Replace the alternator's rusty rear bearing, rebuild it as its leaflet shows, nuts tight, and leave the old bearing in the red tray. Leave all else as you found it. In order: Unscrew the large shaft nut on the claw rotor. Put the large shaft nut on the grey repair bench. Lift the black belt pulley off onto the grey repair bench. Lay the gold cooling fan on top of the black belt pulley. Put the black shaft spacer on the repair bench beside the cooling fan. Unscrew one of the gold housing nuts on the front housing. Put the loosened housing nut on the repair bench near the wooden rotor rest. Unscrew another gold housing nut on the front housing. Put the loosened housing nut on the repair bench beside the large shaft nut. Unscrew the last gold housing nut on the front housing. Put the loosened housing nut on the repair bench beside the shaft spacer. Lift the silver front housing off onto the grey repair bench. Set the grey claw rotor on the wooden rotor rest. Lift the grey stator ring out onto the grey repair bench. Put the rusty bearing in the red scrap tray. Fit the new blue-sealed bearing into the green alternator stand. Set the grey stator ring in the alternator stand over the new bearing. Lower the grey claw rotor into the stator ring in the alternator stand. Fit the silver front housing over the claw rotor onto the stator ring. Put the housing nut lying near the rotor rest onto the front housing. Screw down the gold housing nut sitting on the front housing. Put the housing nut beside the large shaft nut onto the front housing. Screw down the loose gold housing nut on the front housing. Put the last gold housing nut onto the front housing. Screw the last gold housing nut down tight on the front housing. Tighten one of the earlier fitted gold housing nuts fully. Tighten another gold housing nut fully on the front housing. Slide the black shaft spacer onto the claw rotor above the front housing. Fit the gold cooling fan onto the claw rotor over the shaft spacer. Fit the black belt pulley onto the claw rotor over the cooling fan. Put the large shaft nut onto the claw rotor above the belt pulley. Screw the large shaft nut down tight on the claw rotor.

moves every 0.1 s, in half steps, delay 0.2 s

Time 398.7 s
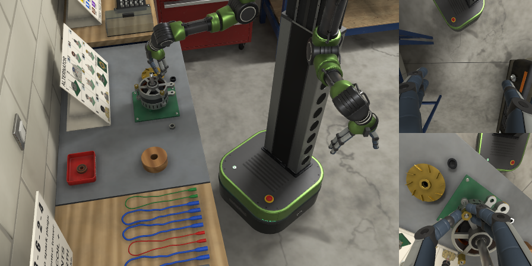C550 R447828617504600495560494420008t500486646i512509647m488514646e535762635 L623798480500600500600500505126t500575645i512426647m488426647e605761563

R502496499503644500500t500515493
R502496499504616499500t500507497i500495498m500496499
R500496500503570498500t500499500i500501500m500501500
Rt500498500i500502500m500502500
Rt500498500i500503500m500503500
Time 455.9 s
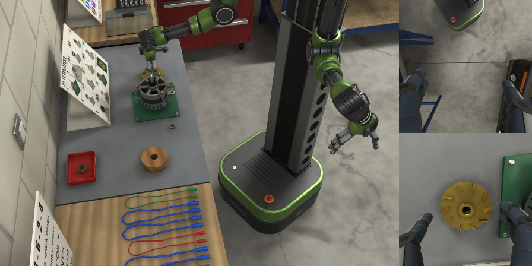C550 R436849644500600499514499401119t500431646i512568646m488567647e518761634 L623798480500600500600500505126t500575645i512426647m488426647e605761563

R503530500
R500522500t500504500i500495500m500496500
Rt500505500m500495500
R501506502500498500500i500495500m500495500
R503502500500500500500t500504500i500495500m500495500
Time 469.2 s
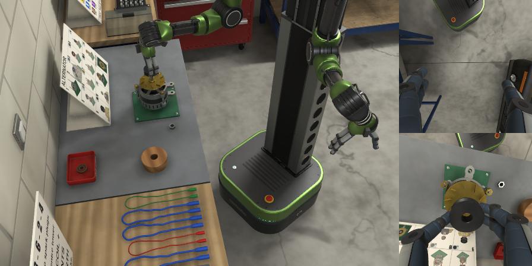C550 R441809600501600498540497408041t500471644i512529646m488530646e522761628 L623798480500600500600500505126t500575645i512426647m488426647e605761563

R504522502
R501532502
R503538500
R503536500
R503528500
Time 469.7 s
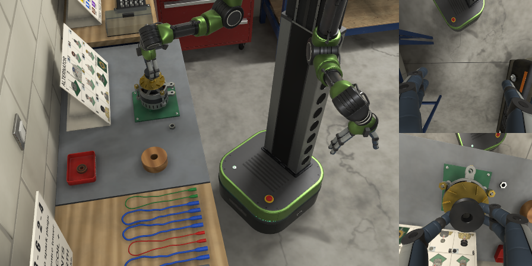C550 R441815600501600498540497408041t500471644i512529646m488530646e523761628 L623798480500600500600500505126t500575645i512426647m488426647e605761563

R504520502t500511498i500490498m500490498
Rt500504499i500497499m500497499
Rt500499500i500501500m500501500
Rt500498500i500502500m500502500
Rt500497500i500504500m500503500
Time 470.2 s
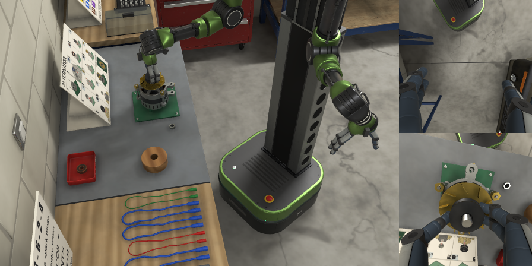C550 R441819600501600498540497408044t500470645i512530646m488531646e523761628 L623798480500600500600500505126t500575645i512426647m488426647e605761563

Rt500497500i500505500m500504500
Rt500490500i500509500m500510500
Rm500508500
hold
Ri500503500
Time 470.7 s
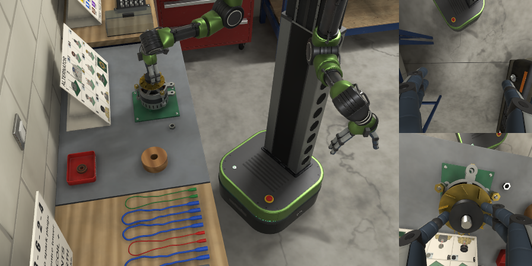C550 R442819600501600498540497408061t500460645i512538646m488539646e523761628 L623798480500600500600500505126t500575645i512426647m488426647e605761563

Rt500499501
R501492502
R501480502
R501462502t500509500i500491500m500491500
R501446502t500512500i500488501m500488501
R504442495500494500500t500512500i500488501m500488501
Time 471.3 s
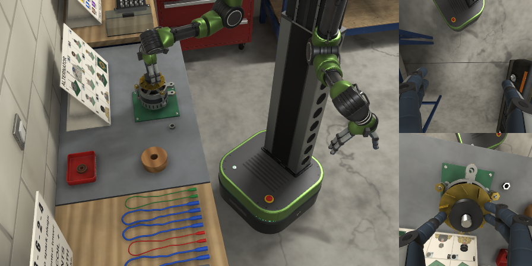C550 R442817600501600498540497408066t500458646i512540646m488541646e523761628 L623798480500600500600500505126t500575645i512426647m488426647e605761563

R510450486500488500500t500504500i500497500m500497500
R518464473500480500500t500506499i500496499m500496499
R524476461500470500500t500504500i500496500m500496500
R529488450499462498500t500504499i500496499m500496499
R531498444499458498500t500509497i500492498m500492498
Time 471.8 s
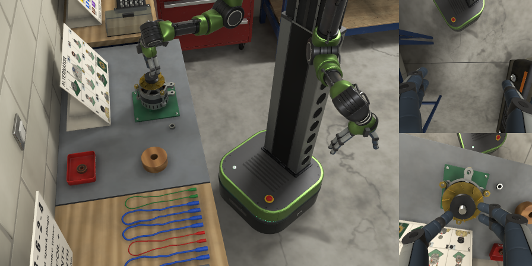C550 R443807597501600498547498412041t500471645i512529646m488529646e524761628 L623798480500600500600500505126t500575645i512426647m488426647e605761563

R532508438497456500500t500502500i500499500m500499500
R534518437498456501500t500506499i500496500m500496500
R535528439498454501500t500497502i500502501m500502501
R535536439499454498500i500501501m500500501
R535548439499454498500
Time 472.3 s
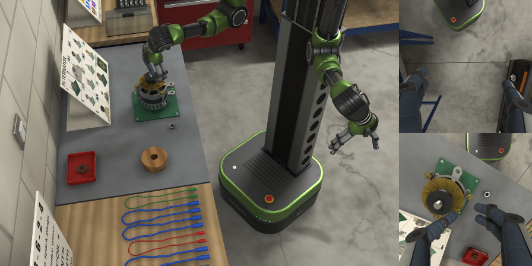C550 R450808584502600498572497430028t500478644i512523646m488523646e528762628 L623798480500600500600500505126t500575645i512426647m488426647e605761563

R534562437499454498500
R533580440497456500500
R531596444497458500500
R527612451498464501500
R522620462498472501500
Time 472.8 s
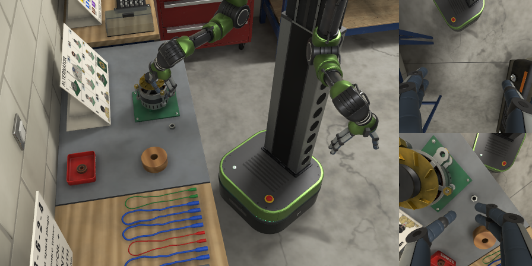C550 R457821571504600499591496458033t500475646i512525647m488524647e529762628 L623798480500600500600500505126t500575645i512426647m488426647e605761563

R516618474498480501500
R511608485497488500500
R507590493
R503566498
R503542500500498500500
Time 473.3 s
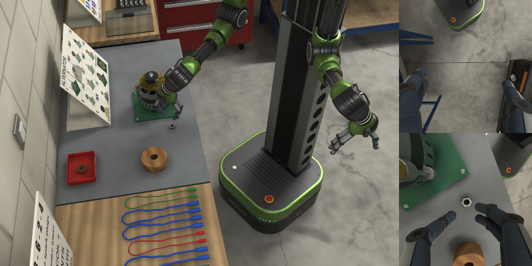C550 R460845564504600499597496474033t500475646i512525647m488524647e526761623 L623798480500600500600500505126t500575645i512426647m488426647e605761563

R501520502
hold
hold
hold
R501502504
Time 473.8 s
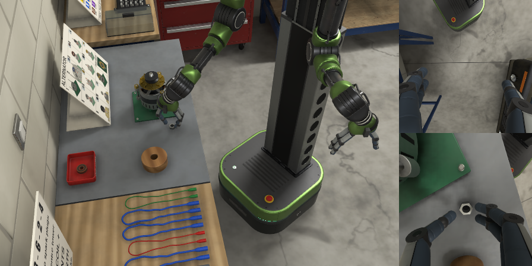C550 R461853564504600499597496475033t500475646i512525647m488524647e525761621 L623798480500600500600500505126t500575645i512426647m488426647e605761563

R501506504
R501514504
R502518503
R501520502
R501516502t500505500i500495500m500495500
R500510500m500494500
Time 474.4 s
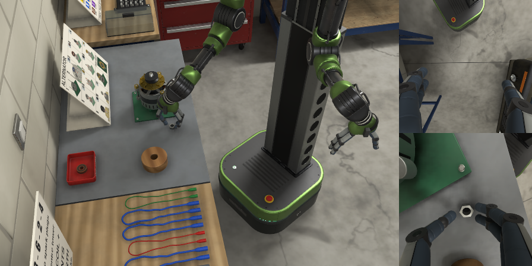C550 R461855564504600499597496475033t500475646i512525647m488524647e524760620 L623798480500600500600500505126t500575645i512426647m488426647e605761563

Rt500505500i500494500m500494500
Rt500505500i500494500m500494500
Rt500505500i500494500m500494500
Rt500501500i500494500m500494500
Rt500504498i500497498m500497498
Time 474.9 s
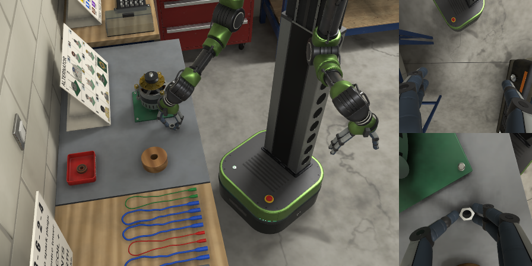C550 R461857564504600499597496475020t500481646i512518647m488517647e523760620 L623798480500600500600500505126t500575645i512426647m488426647e605761563

Rt500510496i500493497m500493497
R500500503t500516493i500490495m500490495
Rt500516494i500489496m500489496
hold
R501494502
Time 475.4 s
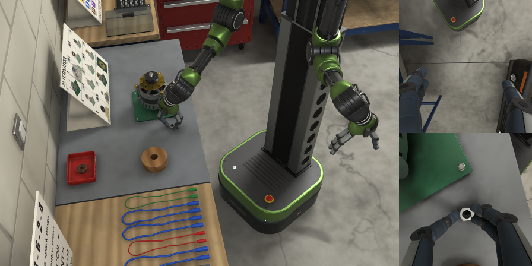C550 R460857564504600499597496475017t500482645i512517646m488516647e523760620 L623798480500600500600500505126t500575645i512426647m488426647e605761563

R501488502m500488496
R502474503i500488496
R499458506500498500500
R494436512498496501500
R489414523500492500500
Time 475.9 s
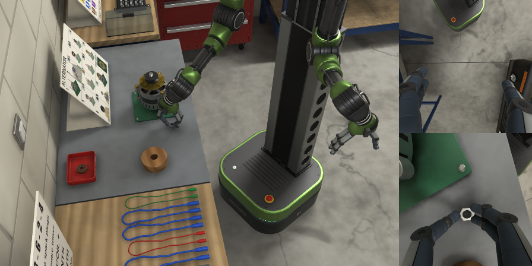C550 R460854564504600499597496476016t500483645i512517647m488516647e525761621 L623798480500600500600500505126t500575645i512426647m488426647e605761563

R482396537500488500500
R476386549500484500500
R470384561500480500500
R463386568500476500500
R458390576500474500500
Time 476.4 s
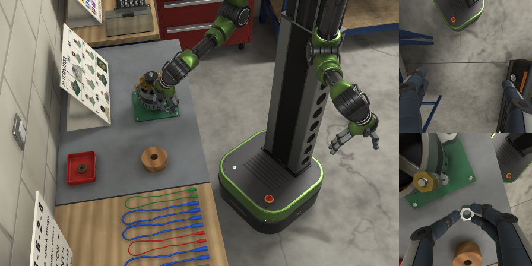C550 R456833572504600499599496485016t500483645i512517647m488516647e531762630 L623798480500600500600500505126t500575645i512426647m488426647e605761563

R456396580500472500500
R455404586501472502500
R454414587501470502500
R456432583501472502500
R462458574500474500500
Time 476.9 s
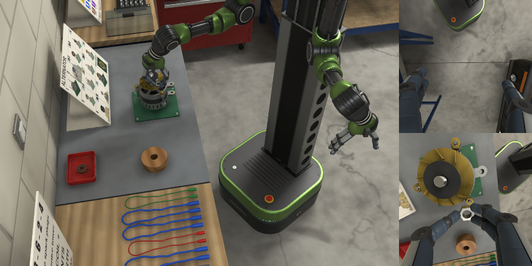C550 R447811588504600500600496505016t500483645i512517647m488516647e535762635 L623798480500600500600500505126t500575645i512426647m488426647e605761563

R472484557500480500500
R484510536
R493518517503494500500
hold
R500506503
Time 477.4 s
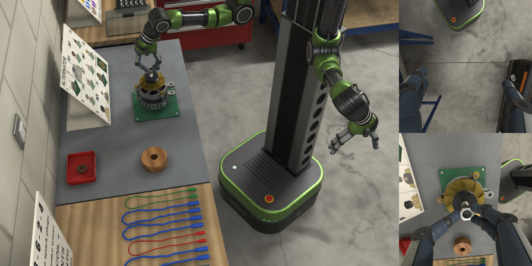C550 R441808599504600500598496518016t500483645i512517647m488516647e535762635 L623798480500600500600500505126t500575645i512426647m488426647e605761563

hold
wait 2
R501500502
R501502502
R501506502
R503508500
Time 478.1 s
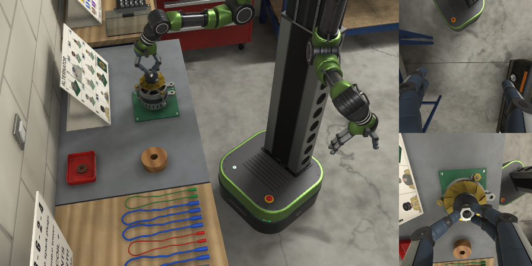C550 R440809599504600501598496518016t500483645i512517647m488516647e535762635 L623798480500600500600500505126t500575645i512426647m488426647e605761563

R503510500
R503510500
hold
hold
R501500502498500501500
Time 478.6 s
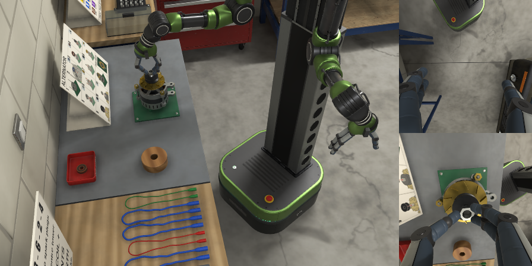C550 R440811599504600501598496518016t500483645i512517647m488516647e535762635 L623798480500600500600500505126t500575645i512426647m488426647e605761563

Rt500513495i500488495m500488495
hold
hold
R501504502
R501508502500508500500
R502508503500546500500
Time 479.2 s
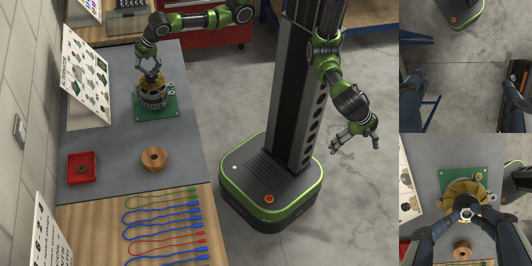C550 R440811599504600501598496518016t500483645i512517646m488515646e535762635 L623798480500600500600500505126t500575645i512426647m488426647e605761563

R502502503500590500500
R501500504500622500500t500515495i500488496m500488495
R501500504500638500500
R502498503501642502500
R502498503501644502500
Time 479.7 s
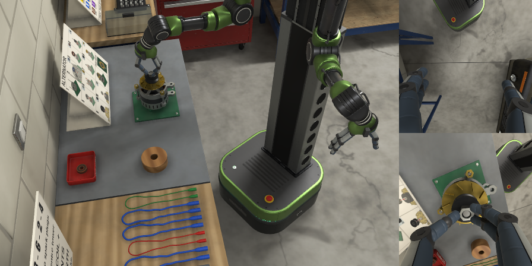C550 R440813600504600498595495468016t500482645i512516646m488515646e531762633 L623798480500600500600500505126t500575645i512426647m488426647e605761563

R502498503501642502500
R502500503502634499500t500511496i500491497m500491497
R504498502502594499500t500504499i500497499m500497499
R503498500502542499500t500499500i500501500m500501500
R502500499500472500500t500498500i500502500m500502500
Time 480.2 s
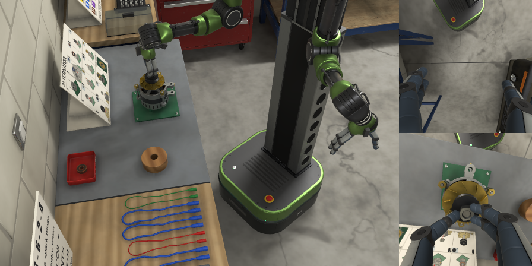C550 R441813600500600496523496403017t500482645i512516646m488515646e519760626 L623798480500600500600500505126t500575645i512426647m488426647e605761563

R499500498499416498500t500497500i500503500m500503500
R500500500499378498500t500496500i500504500m500504500
R500498500500364500500
R500498500500360503500t500498500i500503500m500504500
R500498500500358503500
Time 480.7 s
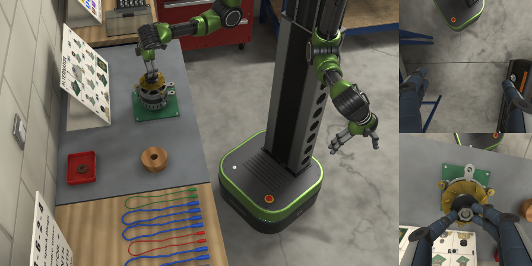C550 R441813600503600496557495418025t500477645i512520646m488519646e526762630 L623798480500600500600500505126t500575645i512426647m488426647e605761563

R500498500500358503500
R500498500500366503500t500504500i500496500m500496500
R498498501498404504500t500505500
R497498502498448504500t500505500i500495500m500495500
Rt500505500i500499500m500495500
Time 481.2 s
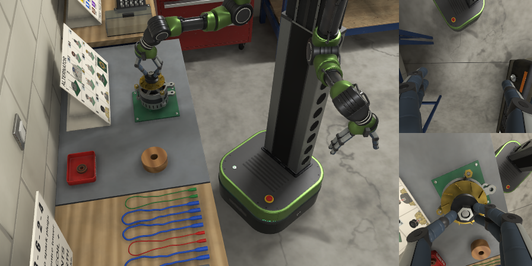C550 R441813599505600501600495504026t500478645i512521646m488521647e535762635 L623798480500600500600500505126t500575645i512426647m488426647e605761563

R500500503500498500500t500505500i500500499m500500501
Rt500505500m500500499
R501500502500508500500t500503499i500495499m500496499
R502500503500546500500t500508496i500490497m500490496
R503500505500590500500t500513494i500485496m500485495
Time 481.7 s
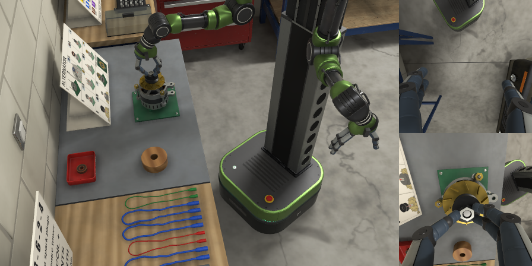C550 R440813599504600501598496518019t500484646i512521646m488519647e535762635 L623798480500600500600500505126t500575645i512426647m488426647e605761563

R502500506500622500500t500510496i500490497m500490497
R501498504501636502500t500510496m500493498
R501498504501642502500
R502498503501644502500t500511495
R502498503501642502500
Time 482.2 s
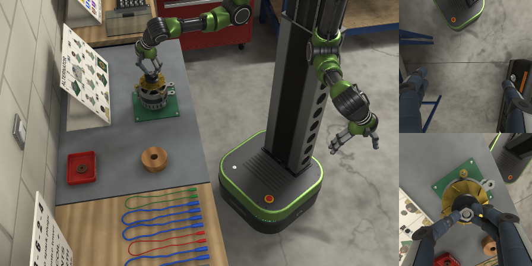C550 R441813600504600498586495449016t500484645i512518646m488516646e529762631 L623798480500600500600500505126t500575645i512426647m488426647e605761563

R504498502500634500500t500508497i500494498m500495498
R504498502502594499500t500503500i500498500m500498500
R503498500502542499500t500499500i500501500m500501500
R502498499502472499500t500498500i500502500m500502500
R502498499500416500500t500497500i500503500m500503500
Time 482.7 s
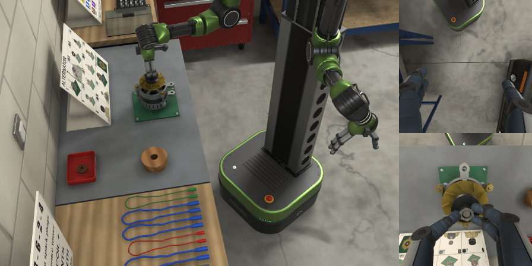C550 R441813600500600496513496401018t500483645i512519646m488516646e519760626 L623798480500600500600500505126t500575645i512426647m488426647e605761563

R502498499500378500500t500497500i500504500m500505500
R500498500500364500500t500497500i500502500
R500498500500358503500
R500498500500358503500i500499500m500501500
R500498500500358503500t500499500m500501500
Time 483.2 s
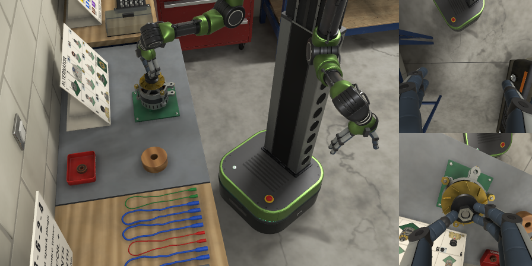C550 R441813599504600497572495431027t500478645i512523647m488521646e528762631 L623798480500600500600500505126t500575645i512426647m488426647e605761563

R498498501500366503500t500504500i500496500m500496500
R497498502498404504500t500505500i500495500
R497498502t500505500i500495500m500496500
Rt500499500i500495500m500496500
R501498502500498500500t500501500i500499500m500501500
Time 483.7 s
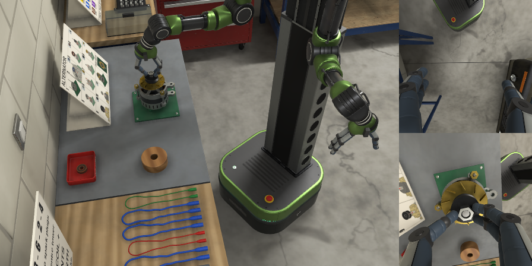C550 R440813599504600501599496515021t500480646i512519647m488518646e535762635 L623798480500600500600500505126t500575645i512426647m488426647e605761563

Rt500507498i500495498m500496499
R501500502500508500500t500513495i500491496m500492497
R502500503500546500500t500516493i500487495m500488495
R502500503500590500500
R503498505500622500500m500488496
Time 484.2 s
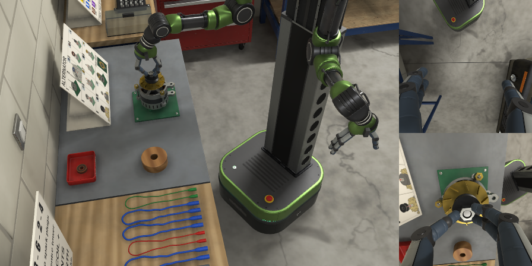C550 R440813599504600500599496515017t500483645i512518646m488517646e535762635 L623798480500600500600500505126t500575645i512426647m488426647e605761563

R502498503501636502500t500513495m500490497
R502498503501642502500t500514495m500489497
R502498503503644500500
R502498503502644499500m500489496
R504498502502634499500t500511496i500491497m500492497
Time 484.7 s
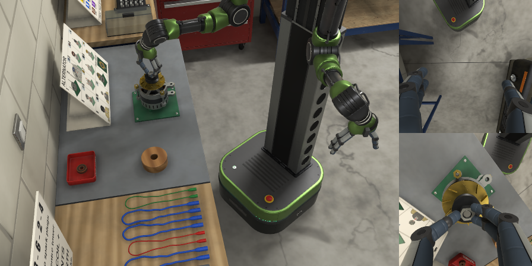C550 R441813600503600496574495433016t500483645i512517646m488516646e526762630 L623798480500600500600500505126t500575645i512426647m488426647e605761563

R504498502502596499500t500504499i500497499m500497499
Rt500499500i500501500m500501500
Rt500498500i500502500m500502500
Rt500497500i500504500m500504500
R503498500500500500500i500504500m500504500
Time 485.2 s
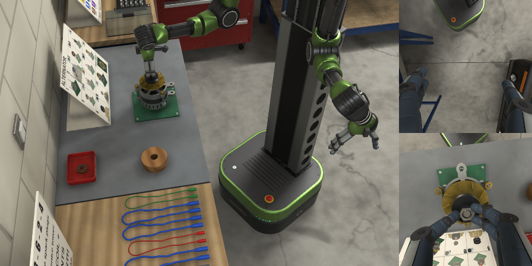C550 R441813600500600496510496401020t500481645i512518646m488517646e518760626 L623798480500600500600500505126t500575645i512426647m488426647e605761563

Rt500498499
hold
R501500502
R501500502500476500500t500499501m500501500
R500500500500432500500t500499501m500502500
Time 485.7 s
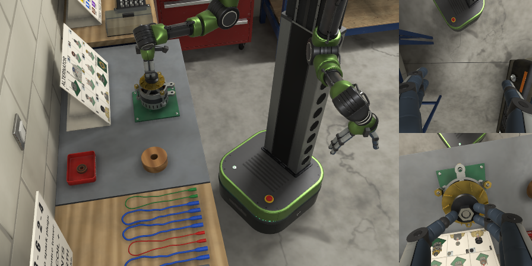C550 R441813600500600496510496401027t500478644i512522646m488521646e518760626 L623798480500600500600500505126t500575645i512426647m488426647e605761563

R500500500500390500500t500499501
R500498500500368500500
R501498502500362500500t500499500
R501498502500360503500
R501498502500360503500
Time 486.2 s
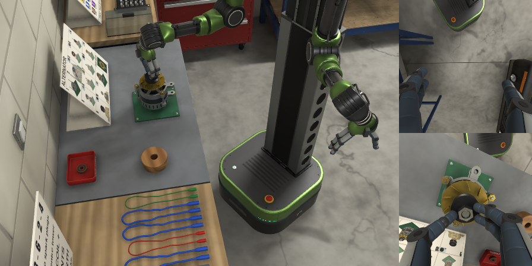C550 R441813600504600497573495432029t500476645i512522646m488523646e527762630 L623798480500600500600500505126t500575645i512426647m488426647e605761563

R500498500500360503500
R497498500500384503500t500504500i500495500m500496500
R497498500498426504500
Rt500504500m500496500
R500498503498492501500t500504500i500501500m500496500
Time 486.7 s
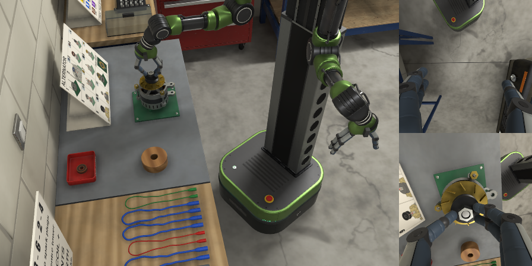C550 R440813599504600501599496514025t500479645i512520647m488520646e535762635 L623798480500600500600500505126t500575645i512426647m488426647e605761563

Rt500504500i500500499m500496500
Rt500504500m500501500
R501500502500524500500t500504500i500499500m500501500
R502500503502568499500t500502499i500497500m500496499
R503500505502608499500t500507497i500492498m500490497
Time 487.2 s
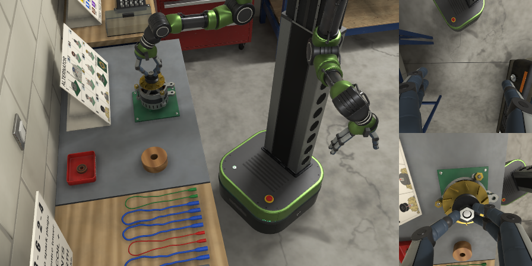C550 R440813599504600500599496515020t500483646i512521646m488520647e535762635 L623798480500600500600500505126t500575645i512426647m488426647e605761563

R502500506500632500500m500491498
R501498504501640502500i500495498m500496499
R502498503501642502500t500509497i500494498m500496499
R502498503501644502500t500510496i500493498m500495498
R504498502501642502500t500512495i500492497m500494497
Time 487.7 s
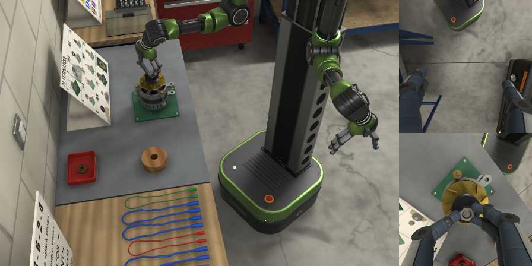C550 R441813600504600497574495433016t500484645i512519646m488515646e528762631 L623798480500600500600500505126t500575645i512426647m488426647e605761563

R504498502503618500500t500506498i500496499m500497499
R504498502502572499500t500499500i500499500m500500501
R501496502502506499500t500498500i500501500m500502500
R502498499500440500500t500497500i500503500m500503500
R502498499500394500500t500496500i500504500m500504500
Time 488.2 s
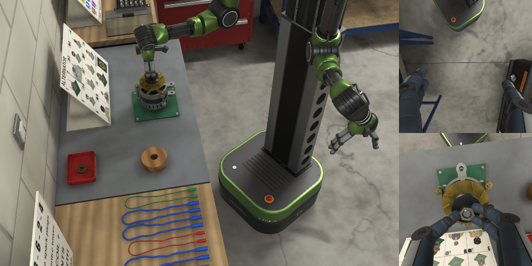C550 R441813600500600496513496401018t500482645i512519646m488516646e519760626 L623798480500600500600500505126t500575645i512426647m488426647e605761563

R502498499500370500500i500504500m500504500
R500498500500360500500i500501500
R500498500500358503500i500499500
R500498500500358503500
R500498500500358503500
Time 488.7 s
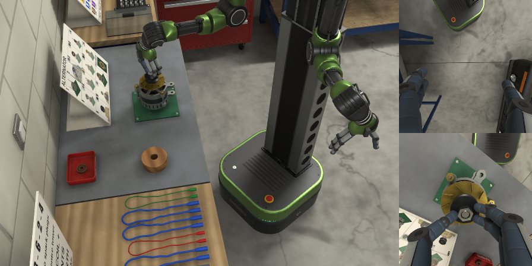C550 R441813599505600498585495448027t500478645i512523646m488521646e529762632 L623798480500600500600500505126t500575645i512426647m488426647e605761563

R498498501500384503500t500504500i500496500m500496500
R497498502500428503500i500496500
Rt500504500i500496500
Rt500499500i500495500m500500501
R501500502498500501500t500502500i500498500m500499500
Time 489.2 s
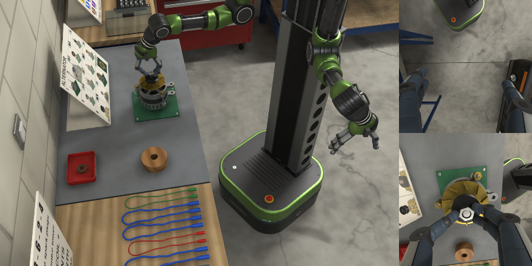C550 R440813599504600501598496518021t500481645i512519647m488519646e535762635 L623798480500600500600500505126t500575645i512426647m488426647e605761563

Rt500508497i500494498m500494498
R501500502500524500500t500511496i500492497m500491497
R502500503500568500500t500508497i500493498m500493498
R502498503500608500500t500509497i500493497m500492497
R502498503500632500500m500491497
